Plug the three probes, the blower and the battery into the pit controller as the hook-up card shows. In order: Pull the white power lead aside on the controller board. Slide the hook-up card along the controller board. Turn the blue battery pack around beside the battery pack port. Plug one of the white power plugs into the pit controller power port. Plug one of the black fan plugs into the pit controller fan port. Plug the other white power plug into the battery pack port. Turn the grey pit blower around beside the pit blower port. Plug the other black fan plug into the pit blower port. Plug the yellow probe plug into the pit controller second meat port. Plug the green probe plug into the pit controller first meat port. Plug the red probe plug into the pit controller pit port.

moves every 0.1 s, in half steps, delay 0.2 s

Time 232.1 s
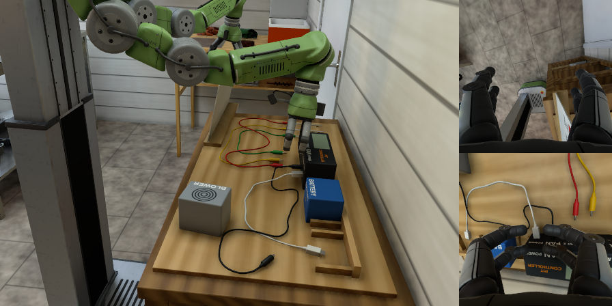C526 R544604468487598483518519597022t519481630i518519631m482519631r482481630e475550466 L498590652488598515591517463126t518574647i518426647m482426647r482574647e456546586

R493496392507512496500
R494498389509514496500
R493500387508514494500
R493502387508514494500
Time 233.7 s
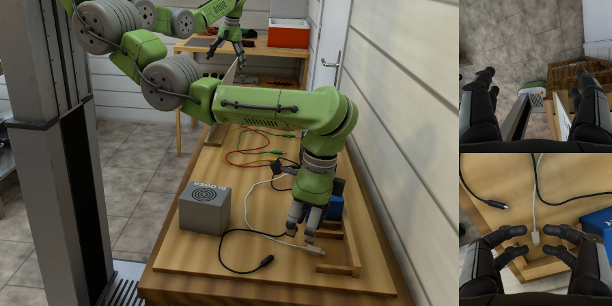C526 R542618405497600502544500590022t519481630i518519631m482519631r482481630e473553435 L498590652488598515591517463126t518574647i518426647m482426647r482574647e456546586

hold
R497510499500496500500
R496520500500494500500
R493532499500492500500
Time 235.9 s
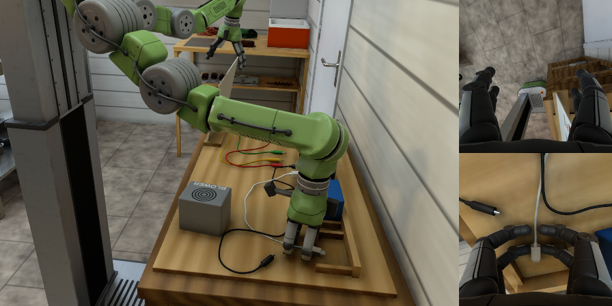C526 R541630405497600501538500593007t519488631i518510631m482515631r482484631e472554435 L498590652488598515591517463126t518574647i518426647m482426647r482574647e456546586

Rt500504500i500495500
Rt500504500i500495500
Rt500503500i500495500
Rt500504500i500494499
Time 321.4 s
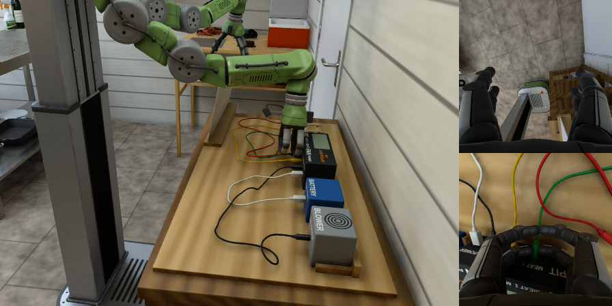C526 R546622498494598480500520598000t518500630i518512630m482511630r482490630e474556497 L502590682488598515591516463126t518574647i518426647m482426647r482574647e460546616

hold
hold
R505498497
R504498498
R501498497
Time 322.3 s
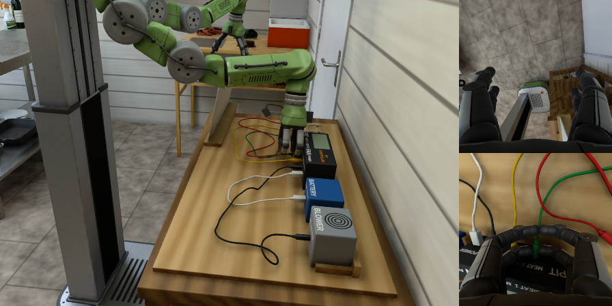C526 R546622498495598480500520598000t518500630i518512630m482510630r482490630e473557497 L502590682488598515591517463126t518574647i518426647m482426647r482574647e460546616

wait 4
Rt500510492i500483489m500481488r500519488
Rt500499496i500491495m500491494r500509494
Rt500487500i500501500m500502499r500497499
Rt500484501i500505501m500507500r500493500
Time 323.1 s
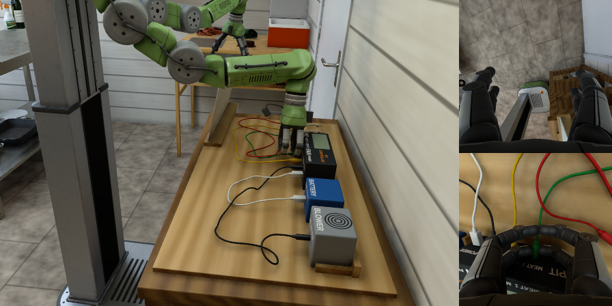C526 R546622498494598480500520598000t518500630i518512630m482510630r482490630e473557497 L502590682488598515591517463126t518574647i518426647m482426647r482574647e460546616

Rt500485502i500509503m500508501r500493501
Rt500493501i500506502r500494501
Rm500502501r500498501
hold
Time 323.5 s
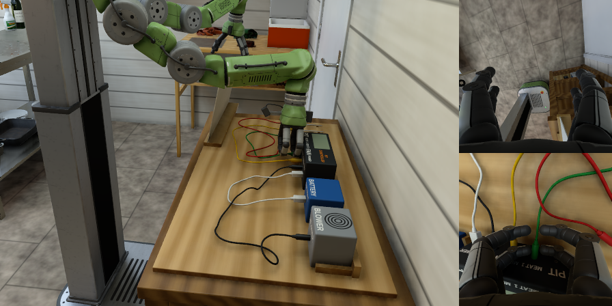C526 R546622498494598480500520598017t518483631i518516631m482517630r482483630e473557497 L502590682488598515591517463126t518574647i518426647m482426647r482574647e460546616

Rt500501500m500499500r500501500
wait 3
R497492499
R498480501
R500472509502496499500
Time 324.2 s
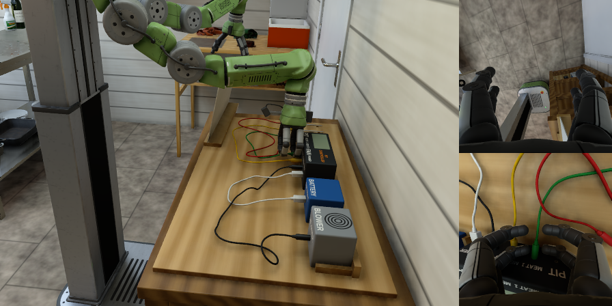C526 R546622498494598480500520598019t518483631i518518631m482517631r482483631e473557497 L502590682488598515591517463126t518574647i518426647m482426647r482574647e460546616

R497470521504488500500
R492476542509474500500
R485490564514456502500
R481502579520444504500
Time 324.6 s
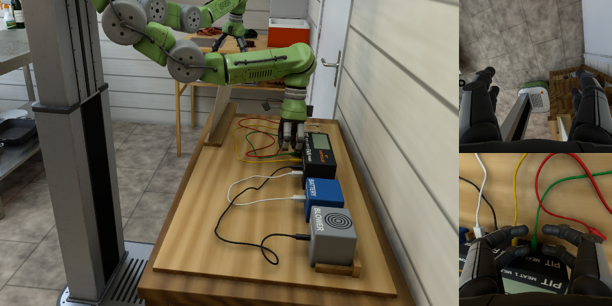C526 R546617501496598482494518598019t518483631i518518631m482517631r482483631e472556498 L502590682488598515591517463126t518574647i518426647m482426647r482574647e460546616

R482504585522438504500
R482506572518448504500
R487504549513464504500
R493502526508480503500
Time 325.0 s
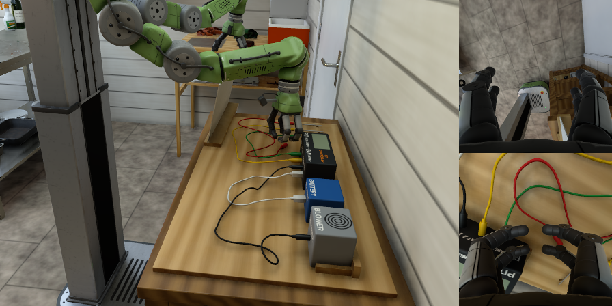C526 R543617518498600494456505590019t518483631i518518631m482517631r482483631e469557502 L502590682488598515591517463126t518574647i518426647m482426647r482574647e460546616

R498498510
hold
R496498497500500500500
hold
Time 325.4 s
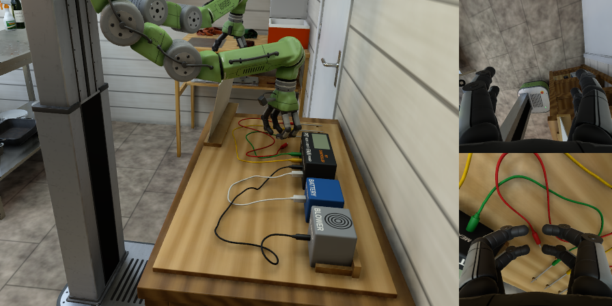C526 R542618523497600498445500584019t518483631i518518631m482517631r482483631e469557503 L502590682488598515591517463126t518574647i518426647m482426647r482574647e460546616

hold
hold
R499504498500492500500
R500510496500480500500
R503520492500464500500
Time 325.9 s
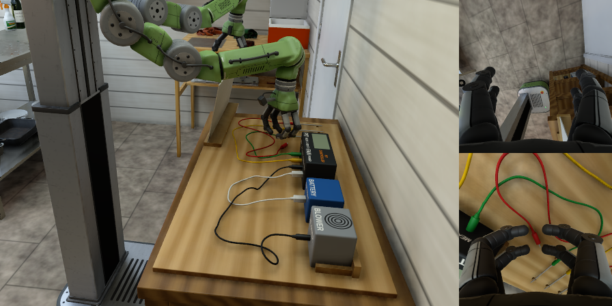C526 R542618523497600498443500582019t518483631i518518631m482517631r482483631e469557503 L502590682488598515591517463126t518574647i518426647m482426647r482574647e460546616

R506526490502452499500
R504528491502452499500
R504526494500464500500
R501524497500480500500
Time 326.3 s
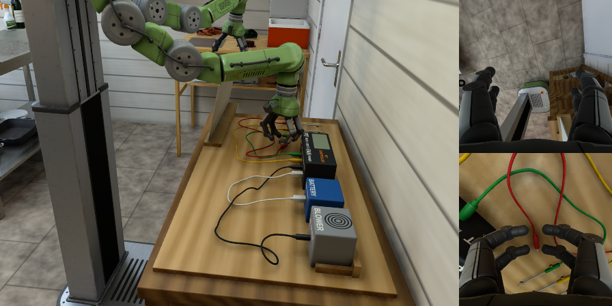C526 R543623522498600497422500562019t518483631i518518631m482517631r482483631e470557502 L502590682488598515591517463126t518574647i518426647m482426647r482574647e460546616

R499522498
R496524497
R499518498
hold
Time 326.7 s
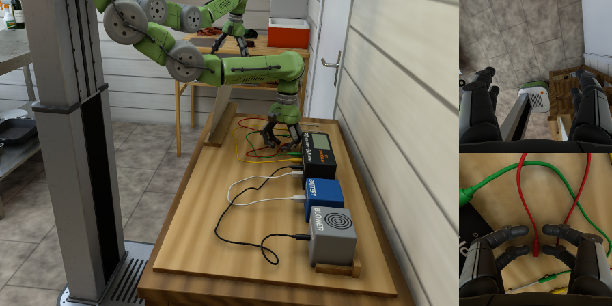C526 R543629522497600497417500555019t518483631i518518631m482517631r482483631e471558502 L502590682488598515591517463126t518574647i518426647m482426647r482574647e460546616

R497502499
R496500497500498500500
hold
hold
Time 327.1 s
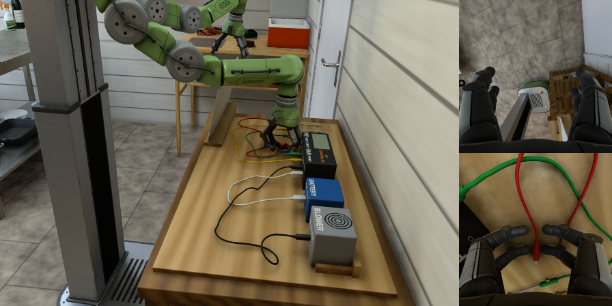C526 R544630522498600497416500555019t518483631i518518631m482517630r482483630e471558502 L502590682488598515591517463126t518574647i518426647m482426647r482574647e460546616

R497500499
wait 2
Rt500505500i500495500m500495500r500505500
hold
Ri500495500m500495500
Rt500503500i500494500m500495500r500505500
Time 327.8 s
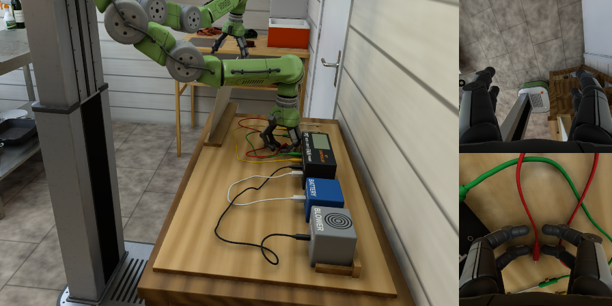C526 R543630522498600497416500555012t518487631i518515631m482514630r482486630e471558502 L502590682488598515591517463126t518574647i518426647m482426647r482574647e460546616

Rt500503500i500494500m500495500r500505500
Rt500503500i500494500m500500501r500500501
Rt500504500i500494500m500501500r500499500
Rt500504500
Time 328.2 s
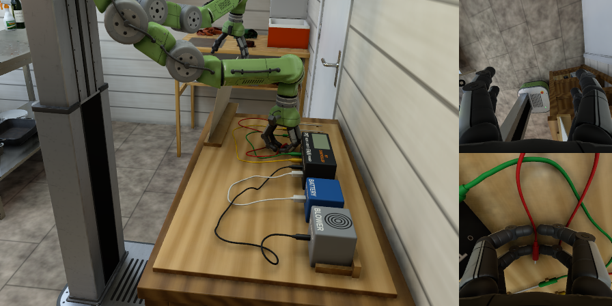C526 R544630522498600497416500555001t518490631i518507631m482512631r482488631e471558502 L502590682488598515591517463126t518574647i518426647m482426647r482574647e460546616

Rt500504500i500496500
Rt500505499i500494499
Rt500505499
Rt500506496i500490494m500492496r500508496
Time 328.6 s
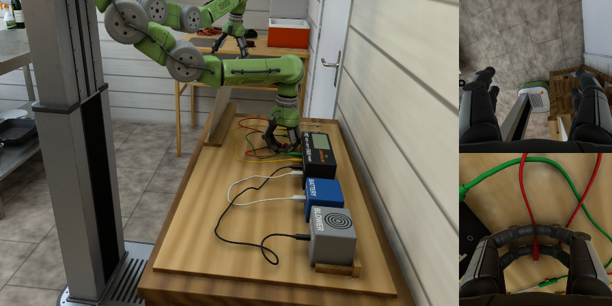C526 R544630522498600497416500555000t518492632i518506632m482513631r482487631e471558502 L502590682488598515591517463126t518574647i518426647m482426647r482574647e460546616

Rt500511491i500482487m500484490r500516490
Rt500515488i500477481m500478486r500522486
Rt500515488m500480487r500520487
hold
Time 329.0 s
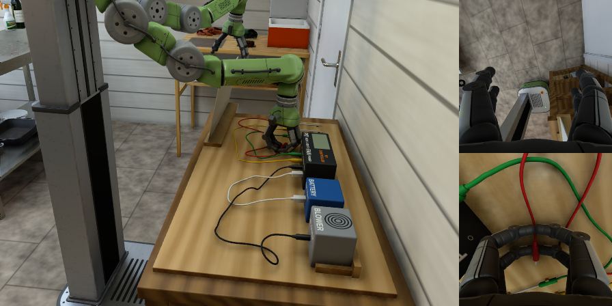C526 R544630522497600497416500555000t518493632i518506632m482510629r482489629e471558502 L502590682488598515591517463126t518574647i518426647m482426647r482574647e460546616

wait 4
R496494497
R497484499
R499476498500506500500
R496474497500516500500
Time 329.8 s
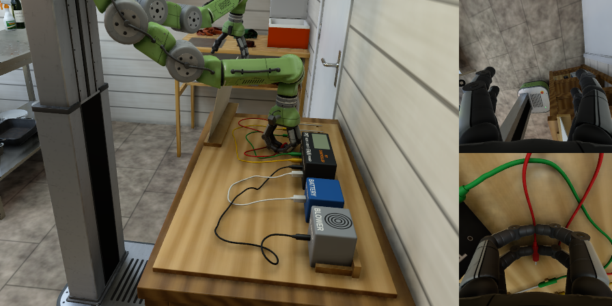C526 R543629522497600497416499555000t518493632i518506632m482510629r482489629e471558502 L502590682488598515591517463126t518574647i518426647m482426647r482574647e460546616

R490476494498532501500
R486478494496548502500
R483478493496560502500
R482478491496568502500
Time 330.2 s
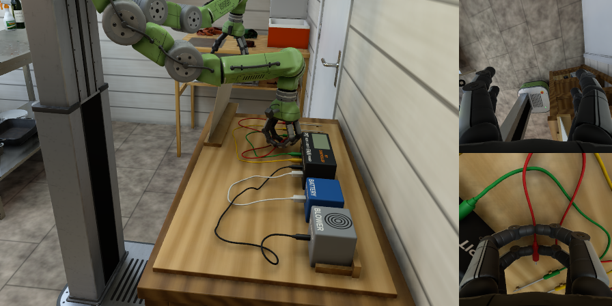C526 R542624521496600496430500571000t518493632i518506632m482510629r482489629e470558502 L502590682488598515591517463126t518574647i518426647m482426647r482574647e460546616

R483480484494572501500
R486484471487570500500
R488486463481566498500
R489490456477560498500
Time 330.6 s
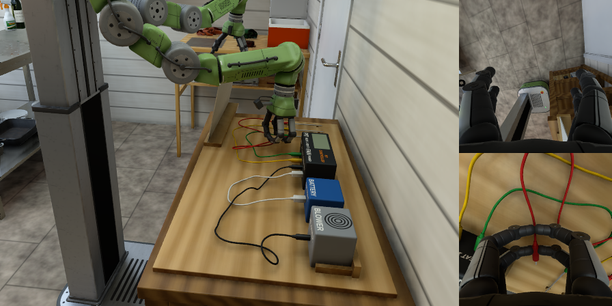C526 R539620518494600494472504596000t518493632i518506632m482510629r482489629e468559501 L502590682488598515591517463126t518574647i518426647m482426647r482574647e460546616

R493496459478550500500
R500502469483534502500
R505510479491520500500
R508518489496508500500
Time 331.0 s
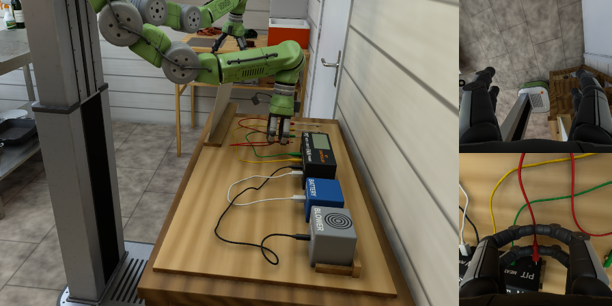C526 R538619510490598482507518598000t518493632i518506632m482510629r482489629e469558501 L502590682488598515591517463126t518574647i518426647m482426647r482574647e460546616

R506516495
hold
hold
hold
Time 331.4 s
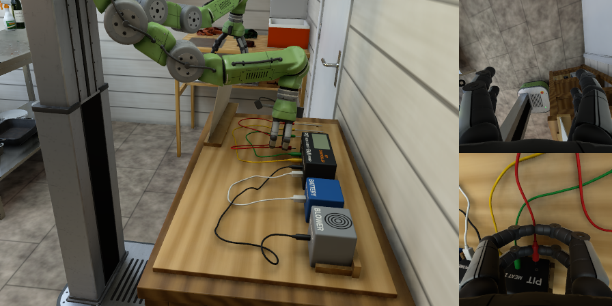C526 R540622508489597481511521597000t518493632i518506632m482510629r482489629e472557501 L502590682488598515591517463126t518574647i518426647m482426647r482574647e460546616

hold
hold
hold
hold
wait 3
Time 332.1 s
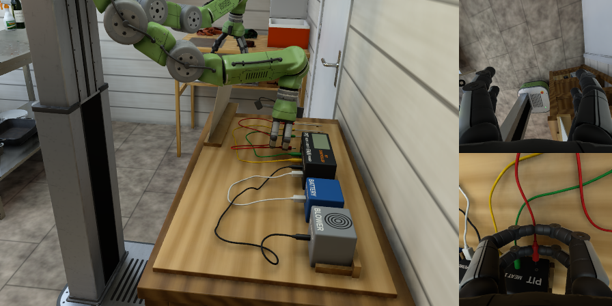C526 R539622509489598481511520597000t518493632i518506632m482510629r482489629e471557501 L502590682488598515591517463126t518574647i518426647m482426647r482574647e460546616

hold
R504500500500502500500
R509500500501504497500
R513498498
R513498498
R513498498
R510498497
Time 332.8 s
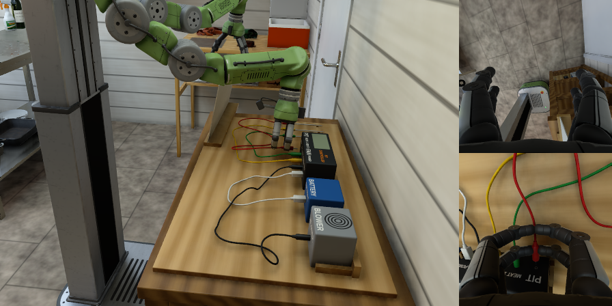C526 R542622509490598481513520597000t518493632i518506632m482510629r482489629e474556501 L502590682488598515591517463126t518574647i518426647m482426647r482574647e460546616

R510496497
R507498496
R505498497
hold
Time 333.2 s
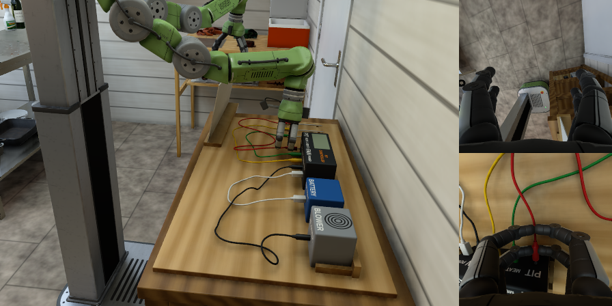C526 R544622509489598481513520597000t518493632i518506632m482510629r482489629e476554502 L502590682488598515591517463126t518574647i518426647m482426647r482574647e460546616

hold
hold
hold
R504496498
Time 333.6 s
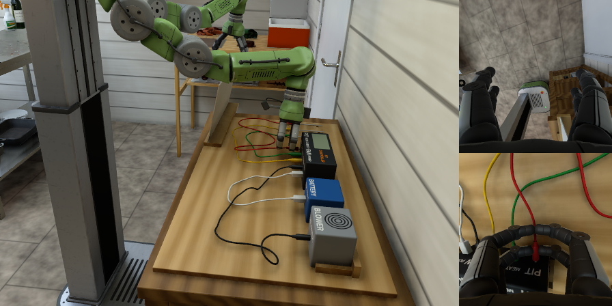C526 R545622508489598481513520597000t518493632i518506632m482510629r482489629e476554502 L502590682488598515591517463126t518574647i518426647m482426647r482574647e460546616

R505496497
R510496497
R512496496
R514496497
R513496495
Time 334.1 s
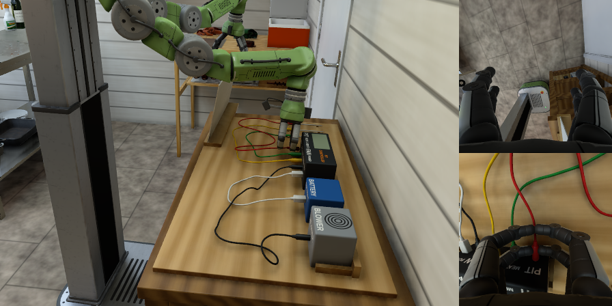C526 R546622508489598481513520597000t518493632i518506632m482510629r482489629e478553502 L502590682488598515591517463126t518574647i518426647m482426647r482574647e460546616

R510496497
hold
hold
hold
hold
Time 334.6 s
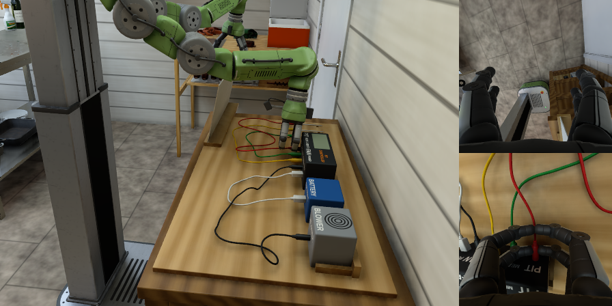C526 R546623508489598481513520597000t518493632i518506632m482510629r482489629e479552502 L502590682488598515591517463126t518574647i518426647m482426647r482574647e460546616

R505496497
R502496499
R499496498
R497498499
R496498500
hold
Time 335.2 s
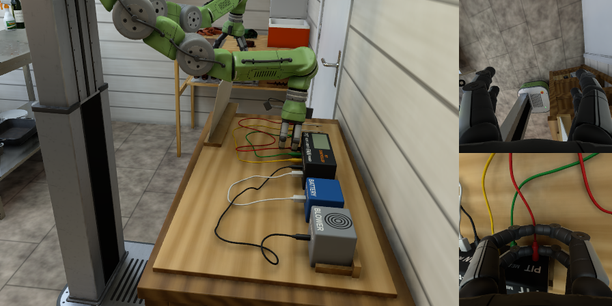C526 R546623508490598481513520597000t518493632i518506632m482510629r482489629e478553502 L502590682488598515591517463126t518574647i518426647m482426647r482574647e460546616

R495498498
hold
hold
R496498500
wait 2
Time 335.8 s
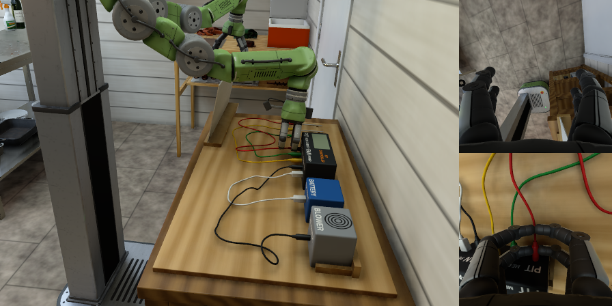C526 R546622508490598481513520597000t518493632i518506632m482510629r482489629e477553502 L502590682488598515591517463126t518574647i518426647m482426647r482574647e460546616

Rt500513489i500480484m500483489r500518489
Rt500504494i500492491m500493495r500508495
Rt500493498i500507497m500504500r500497500
Rt500489500i500513499m500508501r500492501
Rt500488501i500514500m500509501r500492501
Rt500493501i500509502
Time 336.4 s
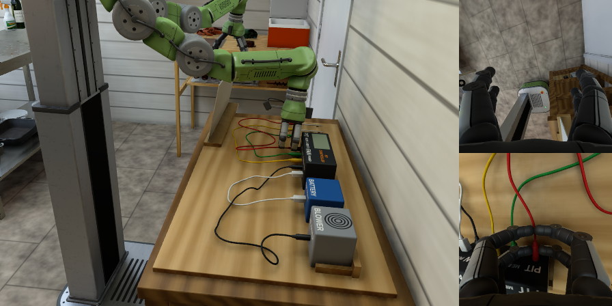C526 R546622508489598481513520597006t518488630i518510629m482513629r482486630e477553502 L502590682488598515591517463126t518574647i518426647m482426647r482574647e460546616

Rt500498500m500503501r500498501
hold
Rm500499500
hold
hold
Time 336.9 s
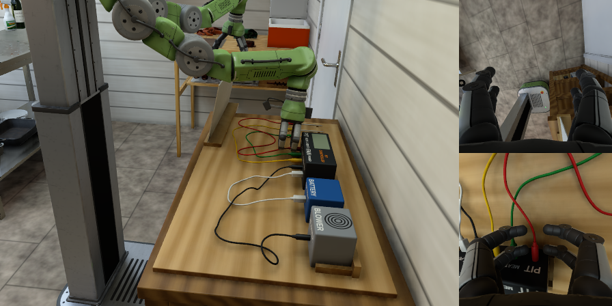C526 R546622508490598481513520597022t518481631i518519631m482519631r482481631e477553502 L502590682488598515591517463126t518574647i518426647m482426647r482574647e460546616

hold
R497494499
R498486501
R499476503
R497464504504502500500
R492458502513502498500
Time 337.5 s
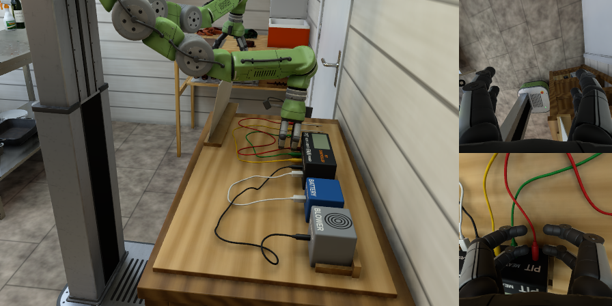C526 R546621509489598481513520597022t518481631i518519631m482519630r482481631e477553502 L502590682488598515591517463126t518574647i518426647m482426647r482574647e460546616

R481462498523502497500
R477470494528502497500
R479478495523502497500
R487486496514502497500
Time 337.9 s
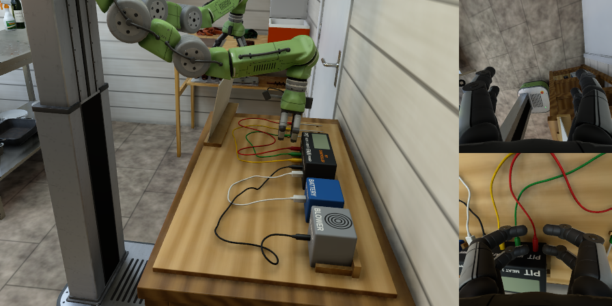C526 R544613510491599492514509599022t518481631i518519631m482518630r482481631e473556498 L502590682488598515591517463126t518574647i518426647m482426647r482574647e460546616

hold
hold
hold
hold
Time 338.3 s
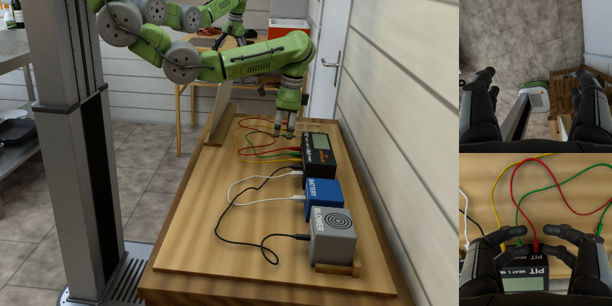C526 R542611509493600501515500599022t518481631i518519631m482518630r482481631e471557496 L502590682488598515591517463126t518574647i518426647m482426647r482574647e460546616

R492496488t500495500i500505500m500506500r500495500
R484494477501500497500t500489501i500511500m500511500r500489500
R471490456500498496500t500485504i500516504m500516505r500484504
R458488438498498492500t500485509i500517511m500518512r500483511
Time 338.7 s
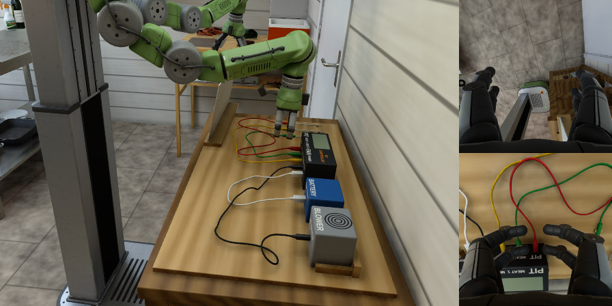C526 R542611508493600501515500599026t518479631i518521631m482521631r482479631e469558495 L502590682488598515591517463126t518574647i518426647m482426647r482574647e460546616

R449484421497498490500t500484514i500514513m500514513r500486513
R443484414497498490500t500484511i500515510m500515510r500485510
R447484417498496492500t500483507i500516506m500516506r500484506
R452488428498498492500t500489502i500513503r500487503
